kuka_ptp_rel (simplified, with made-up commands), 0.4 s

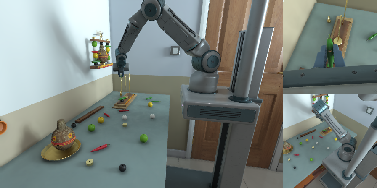R joints -24 45 -43 105 -33 21 -85, 614 -215 252, 24 -66 -71, -94 -35 0, 15. Torso joints 592. Base. Camera 229 862 434, 20 -94 -28, -98 -21 1

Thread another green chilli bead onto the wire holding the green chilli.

PTP_REL {A1 -0.04, A2 1.23, A3 -0.07, A4 0.08, A5 0.01, A6 -0.96, A7 0.86}
GRIP(7.5)
